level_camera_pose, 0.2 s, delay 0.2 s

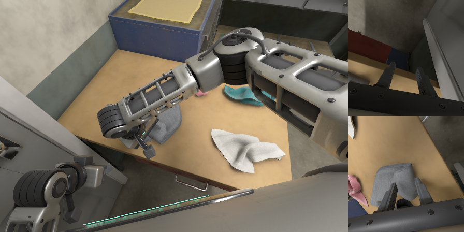R -73 483 240, 28 91 32, -60 42 -68, 40. L -236 504 128, 4 91 41, -100 0 9, 46. Base. Head -12 57. Camera 1337, 0 84 54, 100 0 0
R482621310528591532440542432040 L441626282504591541400500509046 B500500500 E500500

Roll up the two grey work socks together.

R482627310527591532442542430040 E501500
